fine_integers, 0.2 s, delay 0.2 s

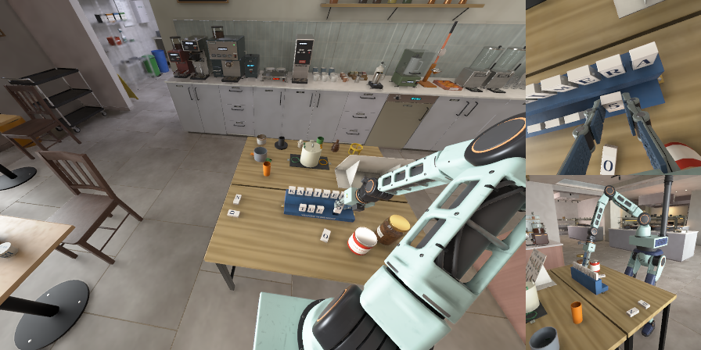R 543 -172 111, 39 9 -92, -3 -99 -11, 31. Base. Camera 1 145 821, 70 9 -71, 13 -99 0
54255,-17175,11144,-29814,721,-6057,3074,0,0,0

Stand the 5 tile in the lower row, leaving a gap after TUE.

54272,-17388,10983,-29731,963,-6080,2120,5,-20,4
